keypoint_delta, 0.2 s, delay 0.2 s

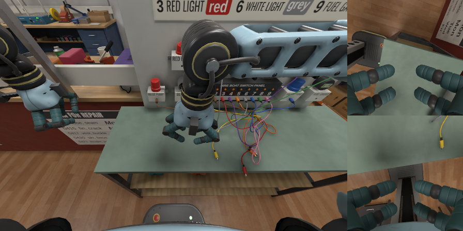R 43 282 170, 0 100 -1, 99 0 -15, 22, tips 19 -19 109, 19 19 109, -19 19 109, -19 -19 109. L -323 282 231, 0 100 0, -27 0 96, 25, tips 19 21 109, 19 -21 109, -19 -21 109, -19 21 109. Base. Head 0 48. Camera 503, 0 74 67, 100 0 0

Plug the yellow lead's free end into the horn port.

R500500500495500501504500499t500500500i500500500m500500500r500500500 L500500500498500504501500496t500501500i500500500m500500500r500501500 B500391500 E500500
